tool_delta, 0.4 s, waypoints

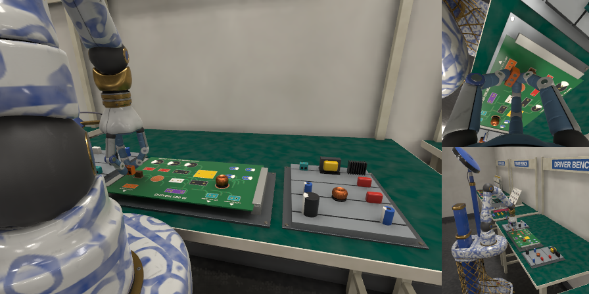R -232 222 513, -1 100 1, 29 0 96, 6, tips 0 -18 145, 4 6 144, -5 6 143. Base. Camera 299, -1 33 94, 100 4 0

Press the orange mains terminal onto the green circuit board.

R495496514501499500530t500532479i467477463m532479467 B500500500
